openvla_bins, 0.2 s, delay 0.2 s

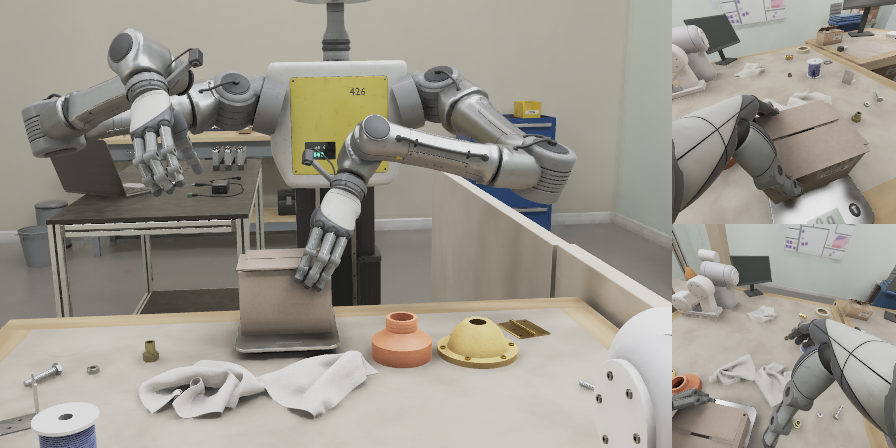R -217 -70 1060, 45 87 18, -7 24 -97, 104, tips 7 -28 125, 25 129 124, 7 129 125, -12 129 121. L -55 74 1201, -45 87 18, -6 -23 97, 104, tips 10 4 133, 25 -118 131, 7 -117 132, -11 -118 129. Camera 455, -2 -98 -22

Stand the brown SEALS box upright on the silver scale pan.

128 128 128 128 128 128 255 128 128 128 128 128 128 128 128 128 128 128 128 128 129 128 129 129 128 221 128 128 128 128 128 128 128 128 128 128 128 128
